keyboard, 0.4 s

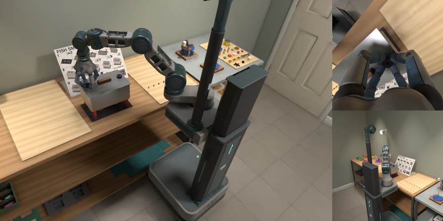R -353 854 1084, 0 100 0, -68 0 73, 24, tips 0 -21 157, 21 0 156, 0 22 156, -22 0 157. Base. Camera 1063, 6 68 73, 100 -9 0

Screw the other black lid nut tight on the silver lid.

> d1 f1 s1 e44 x15 index 0 1 0 middle 0 1 1 ring 0 1 0
